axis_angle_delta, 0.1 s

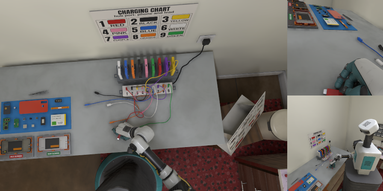R 331 -214 822, -8 40 -91, 93 36 7, 7, tips 18 31 106, 18 63 108, 6 43 74, -10 41 66, -21 39 59. Base. Camera 262 -350 2091, 14 -9 -99, -56 -83 -1

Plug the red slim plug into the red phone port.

position: 0.0 0.4 -0.8; gripper: 0.7; thumb: 0.0 0.0 0.0; index: 0.0 0.0 0.0; middle: 0.0 0.0 0.0; ring: 0.0 0.0 0.0; little: 0.0 0.1 0.0
base: 0.0 0.0 0.0
